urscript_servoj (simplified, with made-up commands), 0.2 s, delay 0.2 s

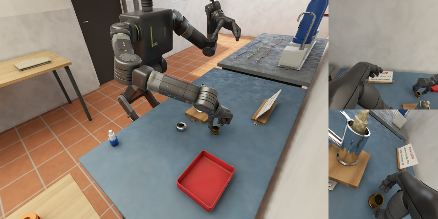R joints 82 39 -97 61 126 -55 -69, 575 -218 40, 0 1 -100, 27 96 1, 44, tips 15 18 124, 24 76 126, 7 76 126, -10 42 59, -22 41 53. L joints 42 32 -8 138 52 -95 76, 422 126 322, 21 -71 -67, -98 -18 -11, 96, tips 15 12 123, 21 -106 124, 4 -106 125, -13 -107 122, -28 -104 102. Torso joints 290. Base. Camera 762 -755 546, -54 59 -60, 77 64 -7
right: servoj([1.4281, 0.6863, -1.6919, 1.0583, 2.1985, -0.9623, -1.1993])
right: rq_move(139)
right: set_thumb([0.015, 0.018, 0.124])
right: set_index([0.024, 0.076, 0.126])
right: set_middle([0.007, 0.076, 0.126])
right: set_ring([-0.010, 0.042, 0.059])
right: set_little([-0.022, 0.041, 0.053])
left: servoj([0.7398, 0.5601, -0.1457, 2.4072, 0.9121, -1.6556, 1.3253])
left: rq_move(0)
left: set_thumb([0.015, 0.012, 0.123])
left: set_index([0.021, -0.106, 0.124])
left: set_middle([0.004, -0.106, 0.125])
left: set_ring([-0.013, -0.107, 0.122])
left: set_little([-0.028, -0.104, 0.102])
set_torso([0.290])
set_base([0.000, 0.000, 0.0000])

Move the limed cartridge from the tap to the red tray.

right: servoj([1.6236, 0.8265, -1.8496, 1.4592, 2.0212, -0.7417, -0.6798])
right: rq_move(136)
right: set_thumb([0.015, 0.016, 0.124])
right: set_index([0.024, 0.077, 0.126])
right: set_middle([0.006, 0.077, 0.126])
right: set_ring([-0.010, 0.041, 0.065])
right: set_little([-0.021, 0.039, 0.059])
left: servoj([0.7435, 0.5599, -0.1454, 2.4069, 0.9139, -1.6579, 1.3265])
set_torso([0.289])
